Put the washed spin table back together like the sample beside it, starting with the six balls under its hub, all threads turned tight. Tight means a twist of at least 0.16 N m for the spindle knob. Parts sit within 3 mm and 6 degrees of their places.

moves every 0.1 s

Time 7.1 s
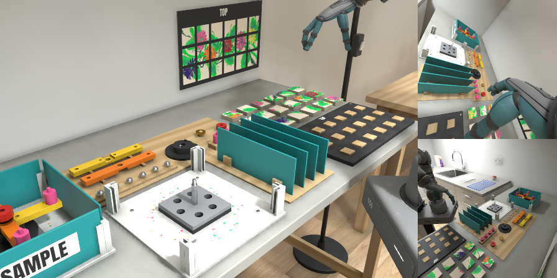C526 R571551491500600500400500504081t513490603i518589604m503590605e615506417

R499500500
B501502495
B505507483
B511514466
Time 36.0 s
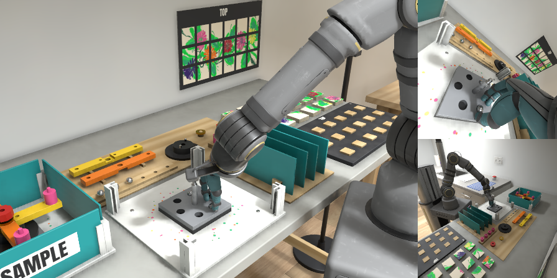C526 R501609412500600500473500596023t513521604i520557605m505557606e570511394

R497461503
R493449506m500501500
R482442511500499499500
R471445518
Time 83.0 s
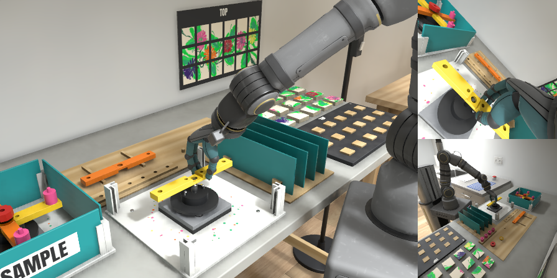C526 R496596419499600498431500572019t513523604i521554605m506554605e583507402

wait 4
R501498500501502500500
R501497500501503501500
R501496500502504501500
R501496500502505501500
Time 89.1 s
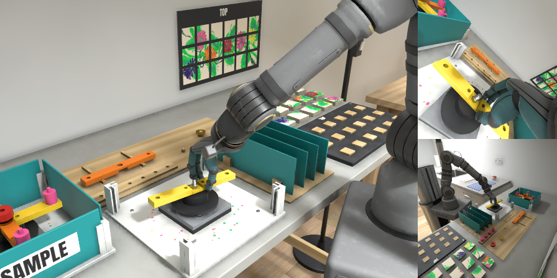C526 R496602418497600498439499579019t513523604i521554605m505554605e578508400

R499501502500494500500
R499500501500495500500
R499500501500495500500
R499500501500495500500
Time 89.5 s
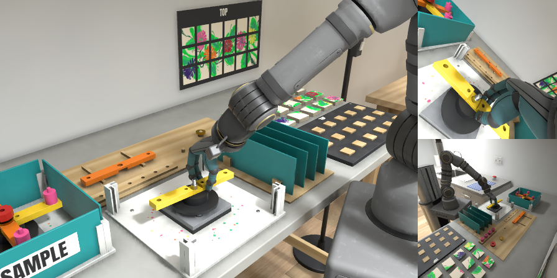C526 R496602418497600498435499576019t513523604i521554605m505554605e579508401

R499501502499494500500
R499501502499494500500
R499501502500495500500
hold
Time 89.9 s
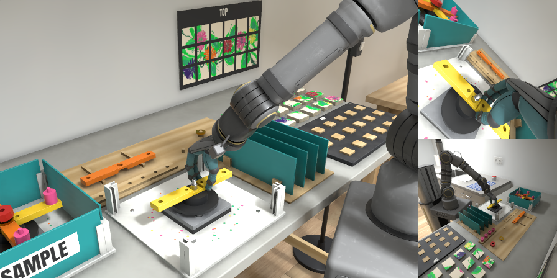C526 R496602419497600498430500571019t513523604i521554605m505554605e580508401

R499501501500498500500
hold
hold
hold
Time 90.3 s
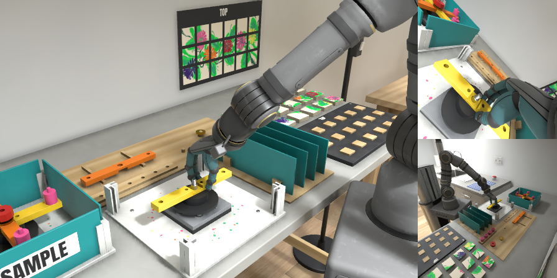C526 R496602419497600498429499570019t513523604i521554605m505554605e580508401

hold
R500500500t501513497i499494499m500494498
Rt500504499i500498499m500498499
Rt500499500i500501500m500501500
Rt500499500i500502500
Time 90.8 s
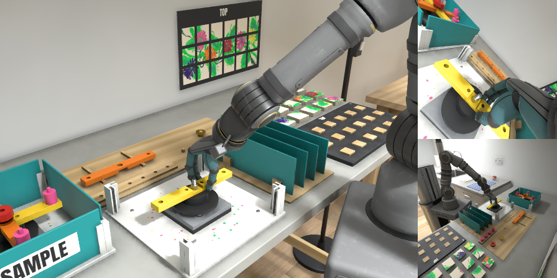C526 R496602419497600498429500570021t513521605i521555605m506554605e580508401

Rt500499500i500502500m500502500
Rt500498500i500503500m500503500
Rt500495500i500506500m500507500
Ri500507500
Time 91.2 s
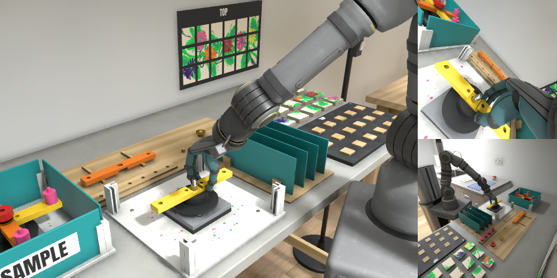C526 R496602418497600498429500570025t513520605i520557605m506557605e580508401

Rt500497500i500507500
Ri499505500
Ri499501500
R500494501i500499500
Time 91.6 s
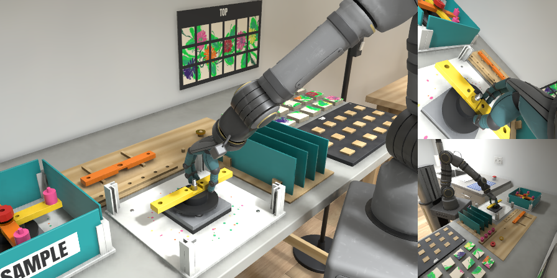C526 R496602418497600498429500570035t513516605i520564605m506562605e580508401

R499485502i500498500
R491477509i500499500m500501500
R478475521
R463482534501501499500
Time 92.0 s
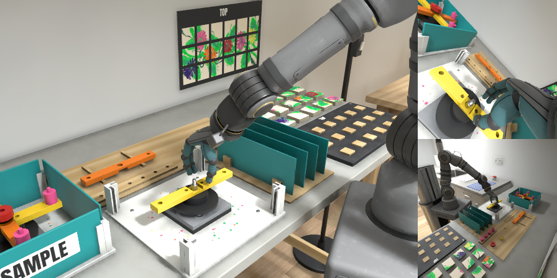C526 R494597420497600498429500570034t513516605i520563605m506563605e581507402

R452494543
R446504548501501499500e444518495
R444510550
R443513552501501500500
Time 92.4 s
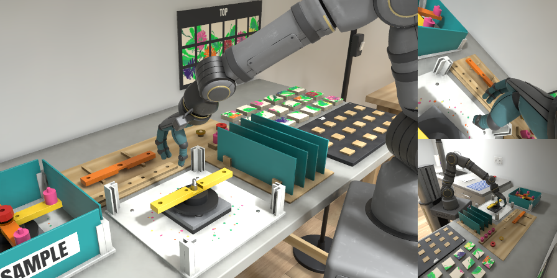C526 R480596432499600498430500571035t513516605i520563605m506563605e566512401

R443514552501501500500
R445515551
R447514548501501500500
R455512541
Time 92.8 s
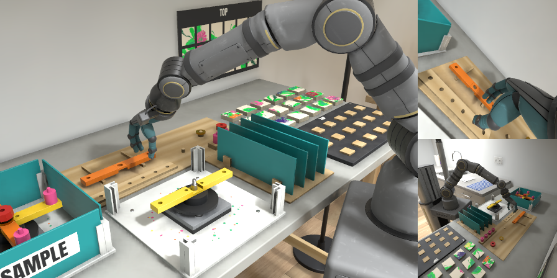C526 R461600450500600499430501572035t513516605i520563605m506563605e549523408

R465509532
R478506521
R488503512
hold
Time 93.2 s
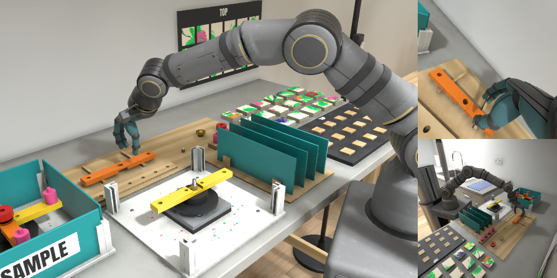C526 R452603458500600500431500572035t513516605i520563605m506563605e541532414

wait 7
R501499500
hold
hold
hold
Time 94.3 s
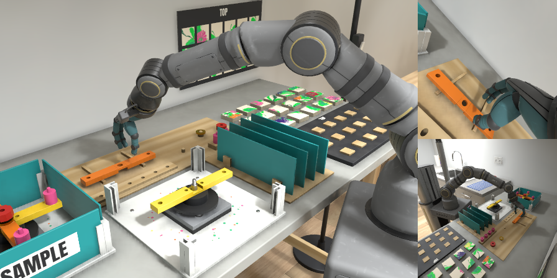C526 R451603459500600500431500572035t513516605i520563605m506563605e541533414

R501509500
R501519500
R501526500
R500526500t500503500i500498500m500497500
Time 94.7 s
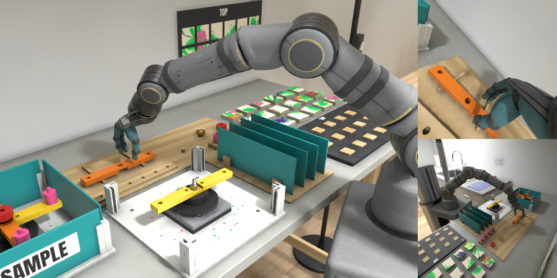C526 R452607459500600500431500572035t513516605i520563605m506563605e540534414

R501518500t500505500i500496500m500495500
R501511500m500495500
Rt499505500i500496500m500495500
Rt499504500i500496500m500495500
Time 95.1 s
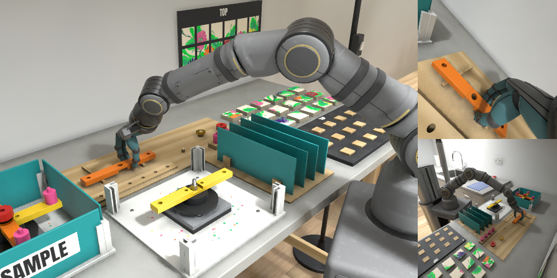C526 R452612459500600500431500572025t513521605i520559605m506558605e539535413

Rt500504500i500496500m500495500
Rt500499500i500496500m500499500
Ri500496500
Rt500507499i500499500m500497499
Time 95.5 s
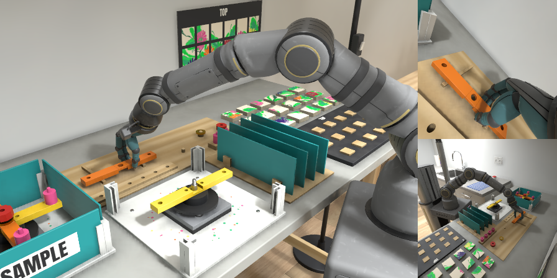C526 R452612459500600500431500572023t513520605i520555605m506556606e539535413

R500500500t501514497i500497499m499494498
Rt502520494i499495498m499491497
Rt502517495i499493498
Rt501517495i499492498m500490497
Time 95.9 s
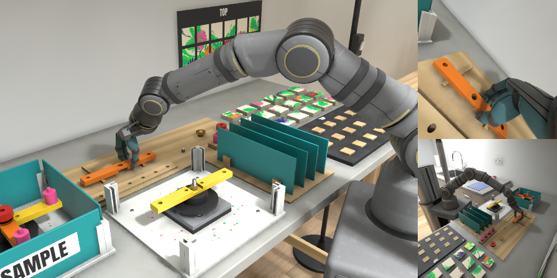C526 R452612458500600500431500572019t513524604i520556605m505555605e539535413

Rt501516495m500490496
hold
R501494500
R501483500500499500500
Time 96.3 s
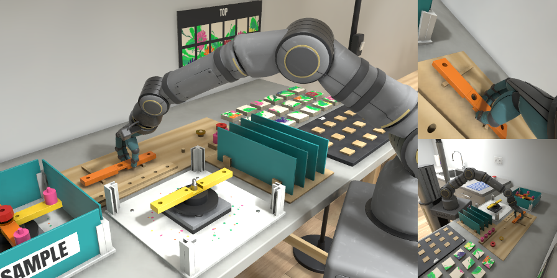C526 R452612458500600500431500572019t513524604i520555605m506555605e539535413

R506467495500493500500
R513452487500484500500
R523448476499472500500
R532453467498462501500
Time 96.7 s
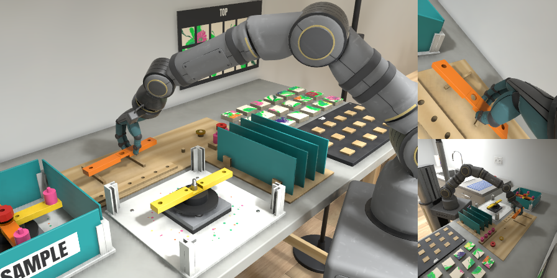C526 R454602456500600500424500565019t513524604i520555605m506555605e546527414

R537464461498454501500
R540475458498451501500
R540482456499449501500
R540486456498449501500
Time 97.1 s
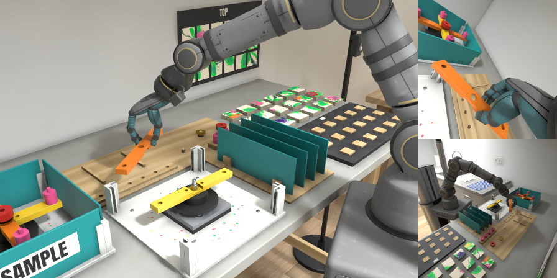C526 R465591444499600498403500524019t513524604i520555605m506555605e563516421

R539488456498448501500
R539489457497448501500
R538494457497449500500
R537501459497451500500
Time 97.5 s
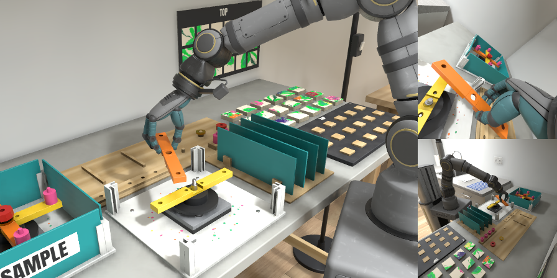C526 R479588429501600497407499463019t513524604i520555605m506555605e573514426

R531510465497460500500
R522518477498472500500
R512519487498485499500
R505514495499493499500
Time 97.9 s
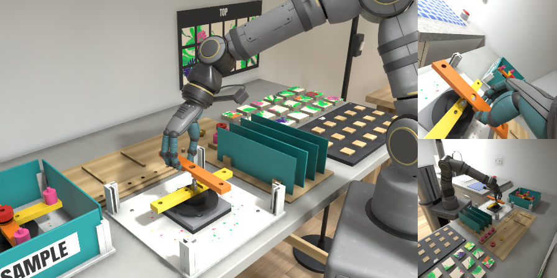C526 R486591420502600495425498434019t513524604i520555605m506555605e574515430

hold
hold
hold
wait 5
R500500501501500500500
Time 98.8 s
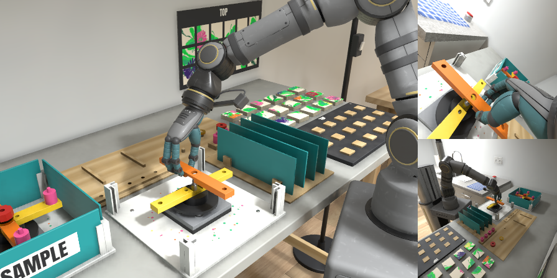C526 R487594419503600495428498431019t513524604i520555605m506555605e573516431

R500502502
R500505502502500500500
R500509502
R500512501
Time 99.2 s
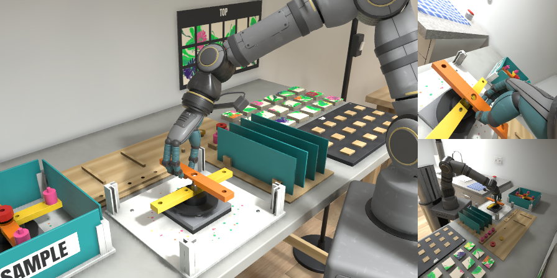C526 R487596419503600497428500431019t513524604i520555605m506555605e573516431

R500513501
R500513501
R500512500
R500511500500499500500
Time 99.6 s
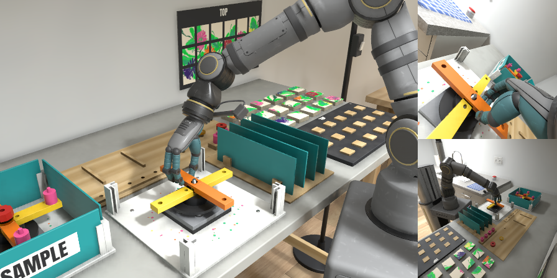C526 R487600419503600497428500431019t513524604i520555605m506555605e572517432

R500509500500498501500
hold
hold
hold
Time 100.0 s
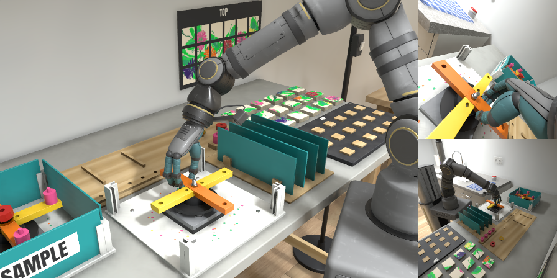C526 R487602419502600497429499430019t513524604i520555605m506555605e571518434

hold
Rt500508498i499496499m500495499
R500499500t501500500i500499500m500499500
Rt500499500i500501500m500501500
Rt500499500i500502500m500502500
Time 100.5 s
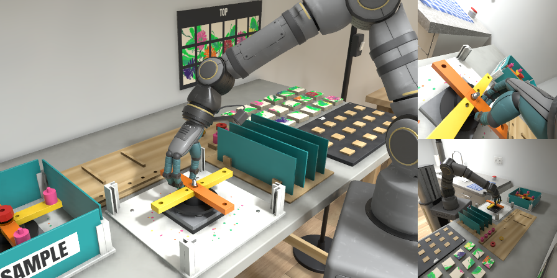C526 R487602419502600497429499429022t513521605i520556605m506556606e571518434

Rt500499500i500503500m500503500
R500499501t500498500i500503500m500503500
Rt500495500i500505500m500505500
hold
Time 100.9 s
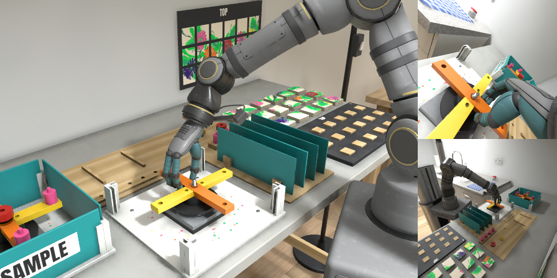C526 R487601419502600497429499429027t513520605i520559605m506559606e571518434

hold
Ri500501500
R500494501
R500485501
R501477512500505500500t500497500i500503500m500503500
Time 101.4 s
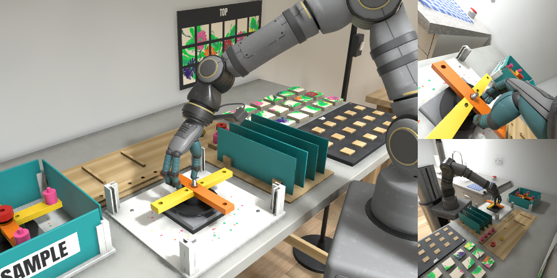C526 R487601419502600497429499429033t513516605i520562605m506562606e571518433

R502474530500513500500
R504480550500522500500
R505491566500529500500
R505502573501533500500
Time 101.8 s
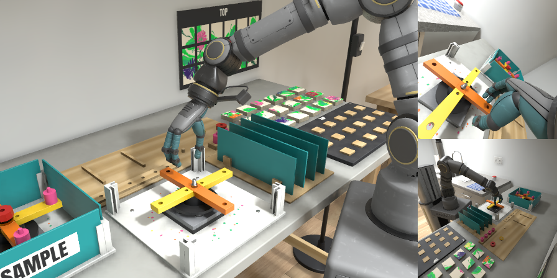C526 R488593431501600496417499444039t513514605i520565605m506565606e576515431

R506508577501534500500
R506510577502535500500
R506511577502535500500
R506511577502534500500
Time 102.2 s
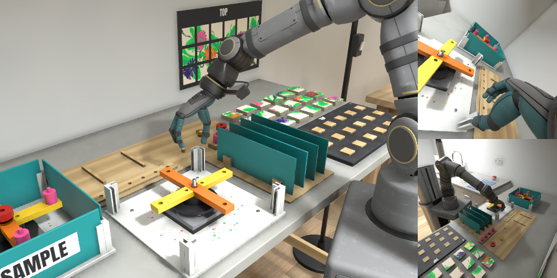C526 R490596455500600497402500478039t513514605i520565605m506565606e577516433

R505511577502534500500
R505511577501534500500
R505511577502535500500
R505511575502534500500
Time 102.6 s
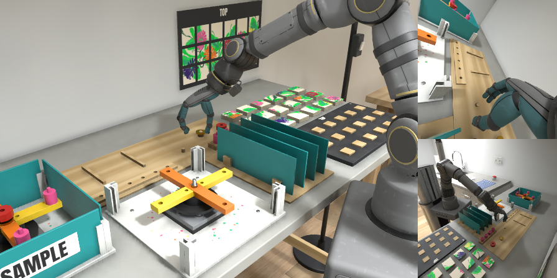C526 R492600480500600498401500515039t513514605i520565605m506565606e575519437

R505510571502532499500
R504509561501528499500
R503507548501522500500
R502504531501514500500
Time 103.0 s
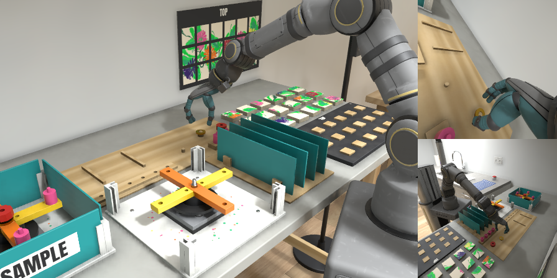C526 R494603500500600499411501546039t513514605i520565605m506565606e569524441

R501502517
R500500507501503500500
R500500502
hold
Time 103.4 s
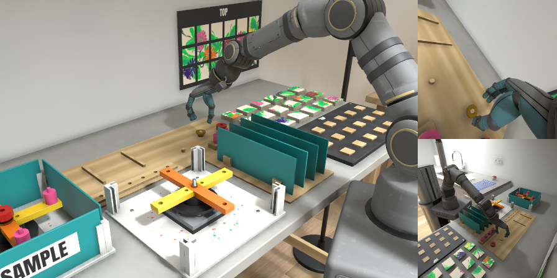C526 R494603504500600499414500552039t513514605i520565605m506565606e567525441

hold
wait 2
R500510500
R499519500
R499527500
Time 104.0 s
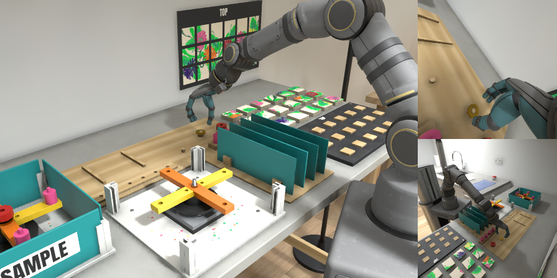C526 R494606504500600500414500552039t513514605i520565605m506565606e567526442

R499526500t500504500i500497500m500496500
R500520500t500507500i500495500m500494500
Ri500495500m500494500
R500505501t500505500i500495500m500494500
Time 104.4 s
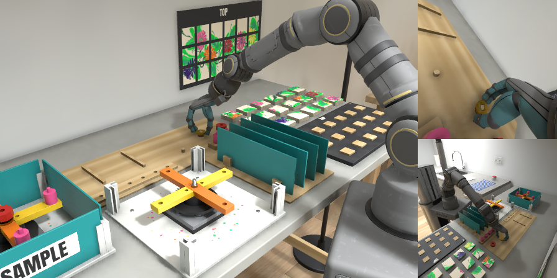C526 R494612504500600500414500552031t513518605i520562605m506561606e566529444

Rt500505500i500495500m500494500
Rt500505500i500494500m500494500
Rt499500500i500494500
Rt500501500i500498500m500498499
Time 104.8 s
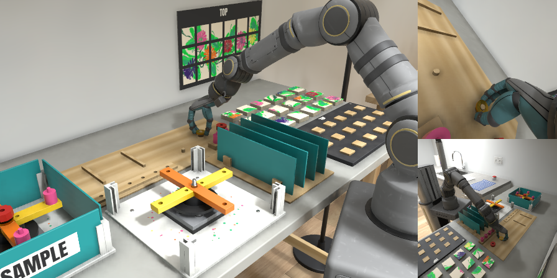C526 R494613504500600500414500552022t513521605i520556606m506555606e566529444

Rt500506498i500498499m499497498
Rt501512497i499497499m499495498
Rt501514496i499496498m499494497
Ri499495499m500494498
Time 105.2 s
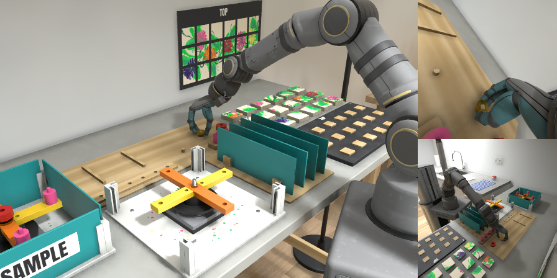C526 R494613504500600500414500552020t513522604i520556606m505555606e566529444

Ri499494498
Rt501511497
hold
R500494499
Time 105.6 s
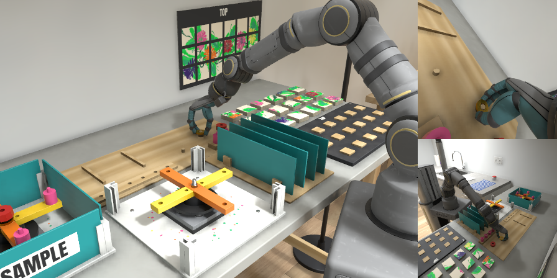C526 R494613505500600500414500552020t513523604i520556605m505554605e566529444

R500485498
R500474489500499500500
R500465474500498500500
R499464456500496500500
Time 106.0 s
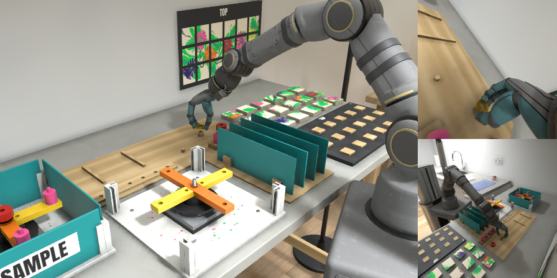C526 R494608503500600500414500551020t513523604i520556605m505554605e567525441

R499468441500495500500
R499476431500494499500
R500482427500494499500
R500486425500494499500
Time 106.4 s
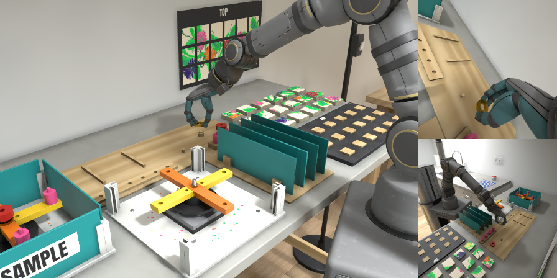C526 R493598482500600501411500546020t513523604i520556605m505554605e571515428

R500487425500494500500
R500487425500494500500
R500488425500493500500
R499488425500493500500
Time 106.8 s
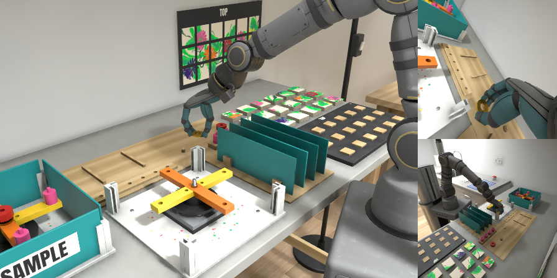C526 R493594458500600501408499540020t513523604i520556605m505554605e577509415

R499488425500493499500
R499488425500494499500
R499488425500494499500
R499493428500494500500
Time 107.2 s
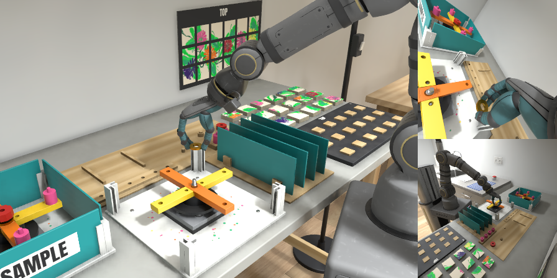C526 R492591438500600502406500534020t513523604i520556605m505554605e584507406

R499501432500494500500
R500511445
R499517464499497500500
R500518481
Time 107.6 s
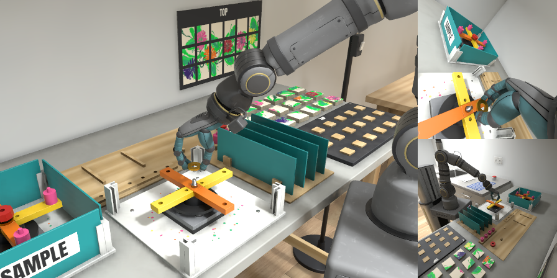C526 R492592416500600502404500529020t513523604i520556605m505554605e586507403

hold
hold
hold
hold
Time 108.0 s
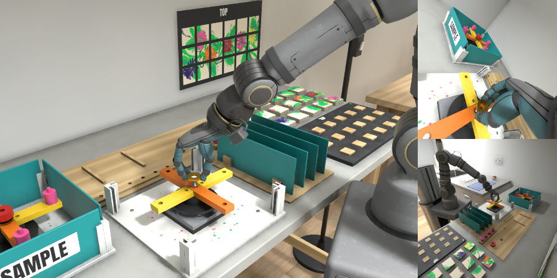C526 R492595414500600501404500528020t513523604i520556605m505554605e584507403

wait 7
R499500502
hold
hold
hold
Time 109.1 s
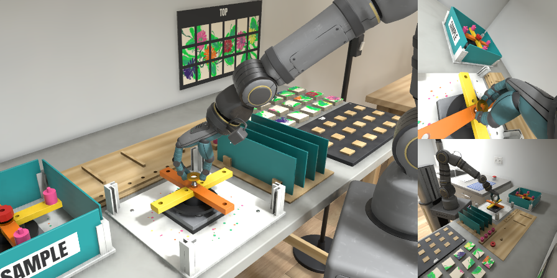C526 R492595414500600501404500528020t513523604i520556605m505554605e584507403

hold
R500502502
R500504503
R500506503
R500508502
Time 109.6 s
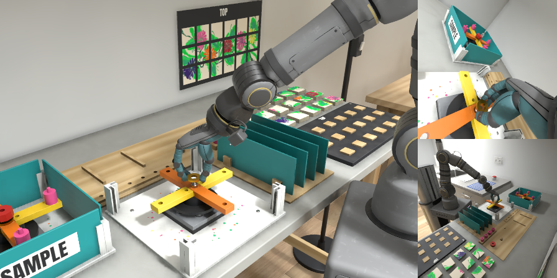C526 R492596414500600501404500528020t513523604i520556605m505554605e584507404

R500509501
R500509501
R500506501
hold
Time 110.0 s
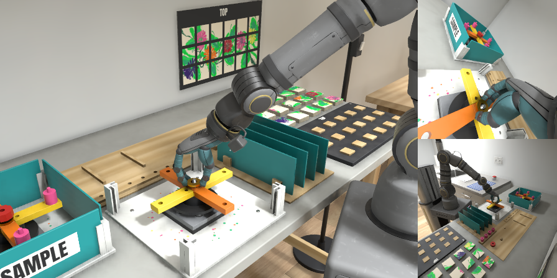C526 R492599415500600501404500528020t513523604i520556605m505554605e582507404

hold
hold
Rt500508498i499495499m500496499
R500499501t500503500i500498500m500499500
Rt500499500i500501500m500501500
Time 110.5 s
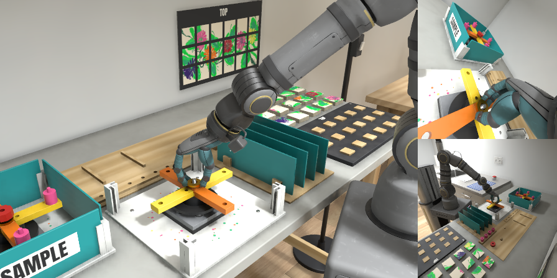C526 R492599415500600501404500528021t513522604i520556605m505555606e582507404

Rt500499500i500501500m500501500
Rt500499500i500502500m500502500
Rt500498500i500503500m500502500
Rt500494500i500506500m500507500
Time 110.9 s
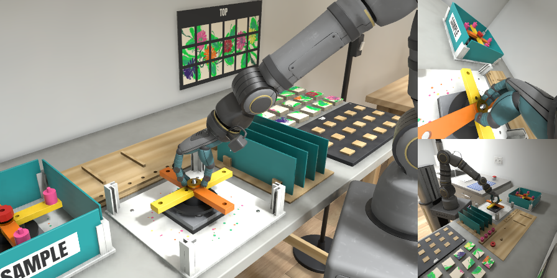C526 R492599415500600501404500528024t513520605i520558605m505557606e582507404

Rm500507500
Rt500496500m500506499
hold
hold
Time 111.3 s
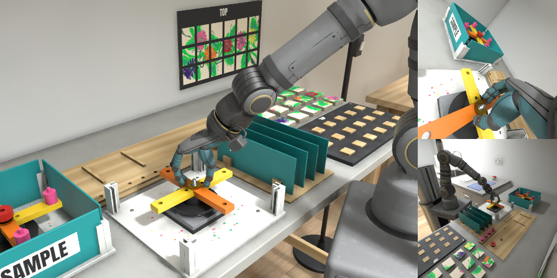C526 R492599415500600501404500528036t512515605i520563605m505564605e582507404

R500489503t500497500i500503500m500503500
R501478508
R503471526500501501500t500497500i500503500
R507473546499502500500
